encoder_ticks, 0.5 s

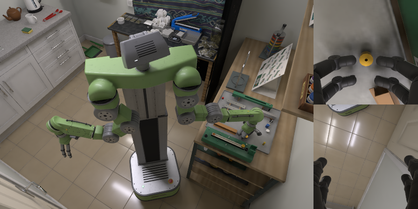R joints 101 -34 69 80 114 155 32, 21 -513 144, 0 0 -100, 95 -31 0, 126, tips 18 -74 147, 18 74 147, -18 74 147, -18 -74 147. L joints 88 3 63 15 29 -97 56, 98 670 13, 0 0 -100, 41 -91 0, 29, tips 18 23 131, 18 -22 131, -18 -23 131, -18 22 131. Torso joints 787. Base. Camera 730 -35 1341, -61 8 -79, 17 98 -4
3194,1657,2837,2961,3350,3807,2407,126,18,-74,147,18,74,147,-18,74,147,-18,-74,147,3047,2080,2768,2215,2382,948,2680,29,18,23,131,18,-22,131,-18,-23,131,-18,22,131,787,0,0,2048

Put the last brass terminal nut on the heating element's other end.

3194,1657,2837,2961,3350,3807,2407,126,18,-74,147,18,74,147,-18,74,147,-18,-74,147,3048,2078,2767,2216,2381,951,2678,18,18,17,131,18,-17,131,-18,-18,131,-18,17,131,787,0,0,2048
